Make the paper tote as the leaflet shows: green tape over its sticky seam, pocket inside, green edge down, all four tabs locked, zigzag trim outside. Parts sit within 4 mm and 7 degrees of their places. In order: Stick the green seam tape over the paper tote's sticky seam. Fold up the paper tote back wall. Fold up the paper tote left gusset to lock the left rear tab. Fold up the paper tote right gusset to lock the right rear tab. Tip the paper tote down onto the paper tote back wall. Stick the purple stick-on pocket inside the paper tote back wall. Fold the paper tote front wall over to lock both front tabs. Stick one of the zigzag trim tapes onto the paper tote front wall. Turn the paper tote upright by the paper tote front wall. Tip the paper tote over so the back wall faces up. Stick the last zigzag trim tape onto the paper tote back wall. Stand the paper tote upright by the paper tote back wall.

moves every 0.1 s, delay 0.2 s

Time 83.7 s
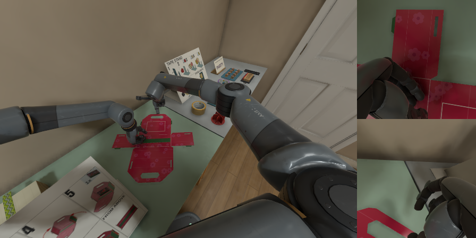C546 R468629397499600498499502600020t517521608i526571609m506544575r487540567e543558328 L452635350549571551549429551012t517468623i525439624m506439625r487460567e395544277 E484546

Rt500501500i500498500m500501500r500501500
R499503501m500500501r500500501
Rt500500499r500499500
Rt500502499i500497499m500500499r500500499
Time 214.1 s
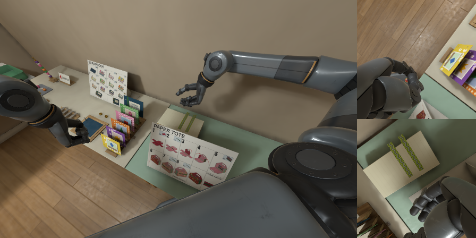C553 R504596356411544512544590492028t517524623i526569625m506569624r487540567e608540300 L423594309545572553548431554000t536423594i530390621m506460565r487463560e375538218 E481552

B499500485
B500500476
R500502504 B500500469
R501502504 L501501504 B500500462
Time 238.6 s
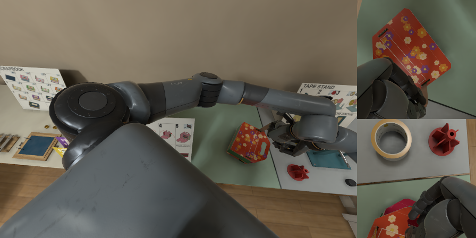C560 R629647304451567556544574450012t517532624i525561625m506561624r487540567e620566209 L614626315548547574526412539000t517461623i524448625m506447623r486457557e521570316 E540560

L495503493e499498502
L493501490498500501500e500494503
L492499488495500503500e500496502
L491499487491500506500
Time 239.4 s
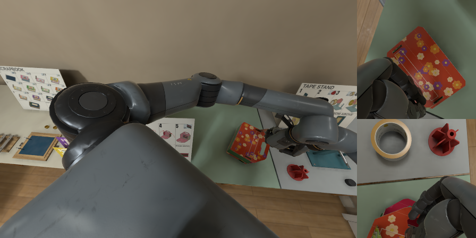C560 R629648304451567556544574450012t517532624i525561625m506561624r487540567e620566209 L609629307543562566534422552000t517460623i524448625m506447623r486457557e521570317 E540560

L494507491500500500500
L495508493507500495500
L496509496513500492500
L498509497515500490500
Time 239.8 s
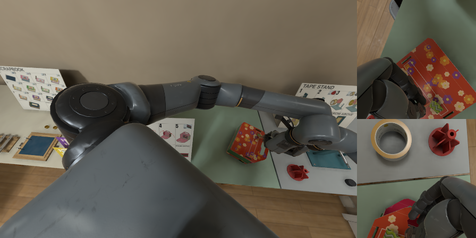C560 R629648304451567556544574450012t517532624i525561625m506561624r487540567e620566209 L606631302540568562537426557000t517460623i524448625m506447623r486457557e520572316 E540560

L499507498514501490500
L499504499508501494500i500505498m500501500
hold
hold
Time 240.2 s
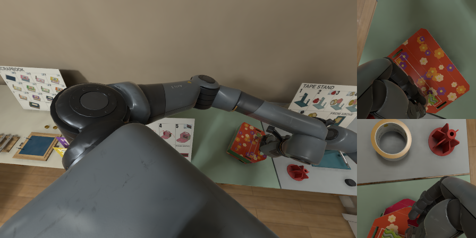C560 R629648304451567556544574450012t517532624i525561625m506561624r487540567e620566209 L606634301548548573526412540000t517460623i524448625m506447623r486457557e519573317 E540560

hold
hold
hold
L499500500501499500500
hold
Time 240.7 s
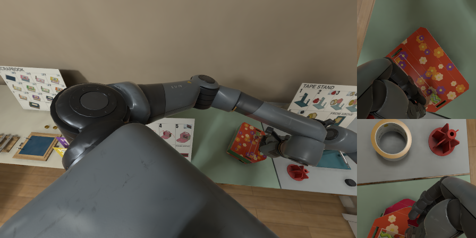C560 R629648304451567556544574450012t517532624i525561625m506561624r487540567e620566209 L606634301549547574526412540000t517460623i524448624m506446624r486457557e519573317 E540560

hold
L500500500499500500500
L499500499499500499500
L499500499499500498500
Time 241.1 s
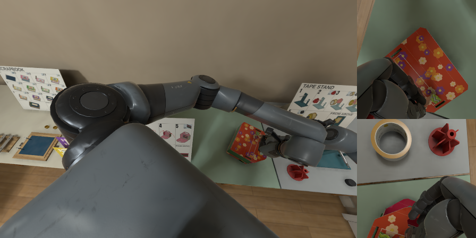C560 R629648304451567556544574450012t517532624i525561625m506561624r487540567e620566209 L605634302548547574525412539000t517460623i524448624m506446624r486457557e519573317 E540560

L499500499499500498500
L500500499499500499500
L500500499
hold
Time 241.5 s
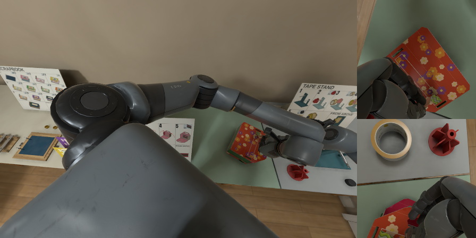C560 R629648304451567556544574450012t517532624i525561625m506561624r487540567e620566209 L605634301549547574524412541000t517460623i524448624m506446624r486457557e519574318 E540560

hold
hold
L499500499
L499500498
L499500498
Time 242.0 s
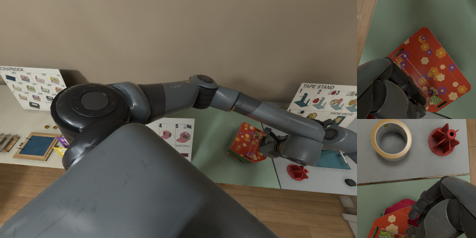C560 R629648304451567556544574450012t517532624i525561625m506561624r487540567e620566209 L605635301549547573523412541000t517460623i524448624m506446624r486457557e518574318 E540560

hold
hold
hold
L499499499
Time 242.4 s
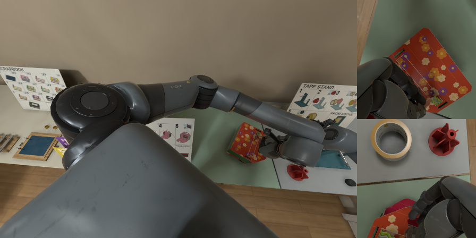C560 R629648304451567556544574450012t517532624i525561625m506561624r487540567e620566209 L605635300549547573523412541000t517460623i524448624m506446624r486457557e518574317 E540560

L499499499500499499500
L499500499
L499500499
L499500499499500500500
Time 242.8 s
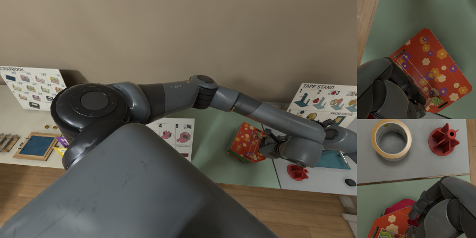C560 R629648304451567556544574450012t517532624i525561625m506561624r487540567e620566209 L605634300549547574523412541000t517460623i524448624m506446624r486457557e518574317 E540560

hold
hold
hold
R491502513 L498507498498500501500
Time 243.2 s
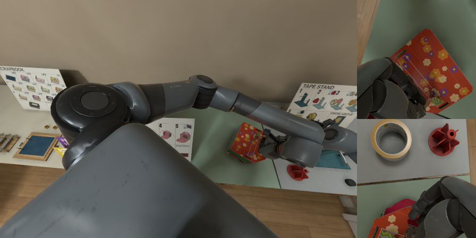C560 R629648304451567556544574450012t517532624i525561625m506561624r487540567e620566209 L604635300549547573522412542000t517460623i524448624m506446624r486457557e518574318 E540560

R482504526 L496514495496500503500
R478505531 L495516493495501504500
R479505529 L494514493495501503500m500503499
R482506525 L496508495497500502500
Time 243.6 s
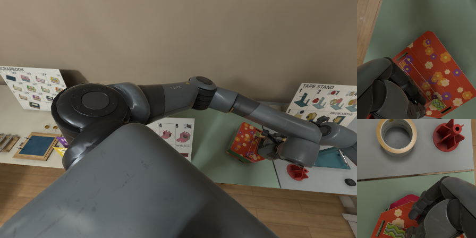C560 R625649310451567556544575450012t517532624i525561625m506561624r487540567e619567214 L604638299548550572524414544000t517460623i524448624m506446624r486457557e518576318 E540560

R485509520
R488512514
R491515509
R495510504
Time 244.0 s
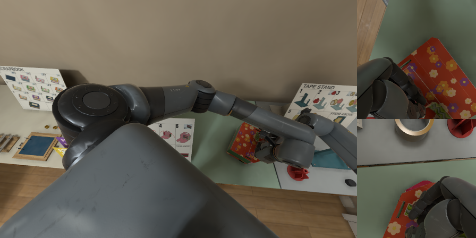C560 R617652320451567556544574449012t517532624i525561625m506561624r487540567e616570224 L602642296546555569527417548000t517461623i524448624m506447624r486457557e518577316 E540560

R498503501
hold
R500501500
hold
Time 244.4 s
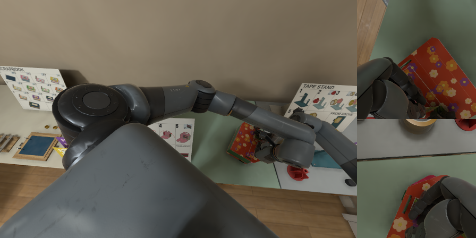C560 R614656323451567556544574449012t517532624i525561625m506560624r487540567e614573227 L602642296546555569527417548000t517461623i524448624m506447624r486457557e518577316 E540560

Rm500502501
R500503500
R500505500
R500505500
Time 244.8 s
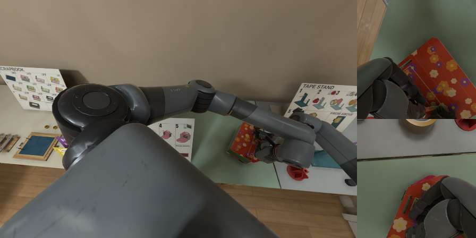C560 R614656323451567556544574449012t517532624i525561625m506560624r487540567e614573227 L602642296546555569527417548000t517461623i524448624m506447624r486457557e518577316 E540560

R499505500m500505502
R499506501
R499506501m500508503
hold
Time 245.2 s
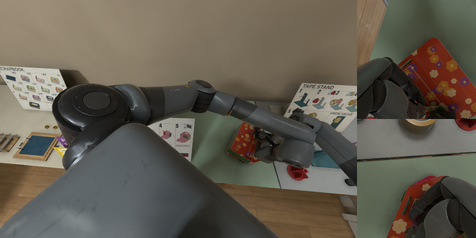C560 R615657323451567556544574449010t517532624i525561625m506557623r487540567e614573228 L602642296546555569527417548000t517461623i524448624m506447624r486457557e518577316 E540560

Rm500511504
Rm500512504
Rm500513504
Rm500514504
R499506500m500515504
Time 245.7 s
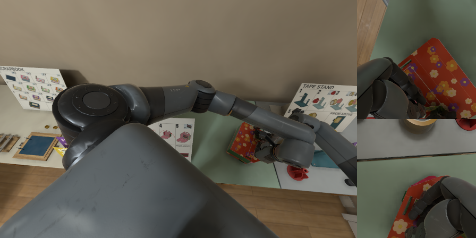C560 R615657323451567556544574449010t517532624i525561625m506556623r487540567e614573228 L602642296546555569527417548000t517461623i524448624m506447624r486457557e518577316 E540560

R499507499m500516504
hold
Rm500517505
R500508499m500518505
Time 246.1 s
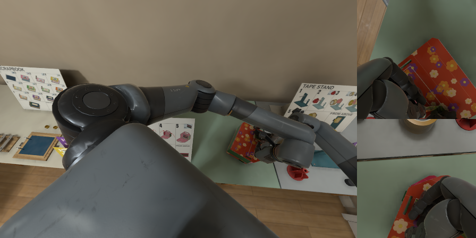C560 R615657323451567556544574449010t517532624i525561625m506557623r487540567e614573228 L602642296546555569527417548000t517461623i524448624m506447624r486457557e518578316 E540560

Rm500519505
hold
Rm500520506
Rm500521506
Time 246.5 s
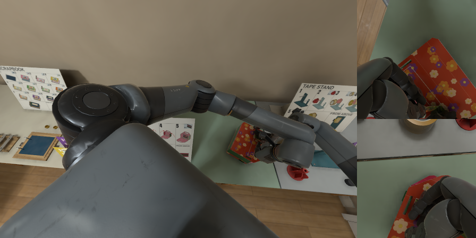C560 R615657324451567556544574449010t517532624i525561625m506557623r487540567e614574228 L602642296546555569527417548000t517461623i524448624m506447624r486457557e518578316 E540560

hold
Rm500522505 L500502500
L497511495496500502500
Rm500522505 L494520490493499505500
